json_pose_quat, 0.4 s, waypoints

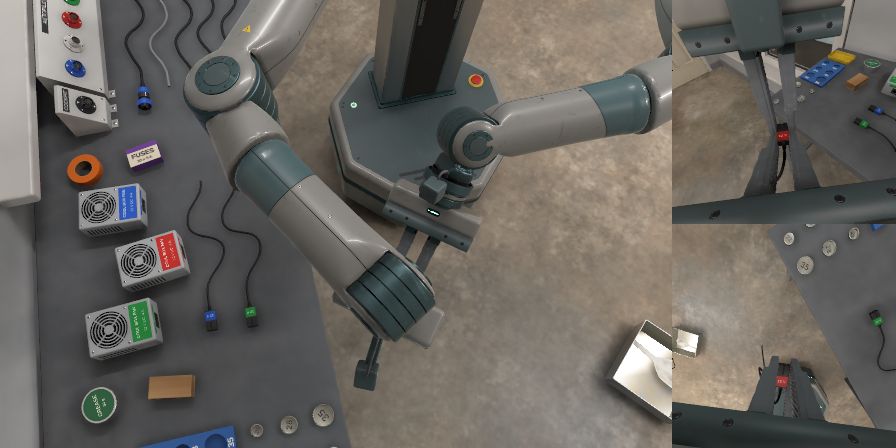R 693 -364 159, -10 9 -99, -64 -76 0, 17. L 668 -343 154, 59 -49 -64, -64 -77 0, 17. Camera 824 -468 956, -34 8 -94, 22 97 0
{"right": {"position": [0.693, -0.364, 0.159], "rotation": [0.023, -0.937, 0.342, 0.062], "gripper": 0.017}, "left": {"position": [0.668, -0.343, 0.154], "rotation": [0.146, 0.852, -0.305, 0.399], "gripper": 0.017}}

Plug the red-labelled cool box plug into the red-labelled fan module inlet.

{"right": {"position": [0.693, -0.364, 0.158], "rotation": [0.023, -0.937, 0.342, 0.063], "gripper": 0.038}, "left": {"rotation": [0.145, 0.852, -0.304, 0.400], "gripper": 0.000}}
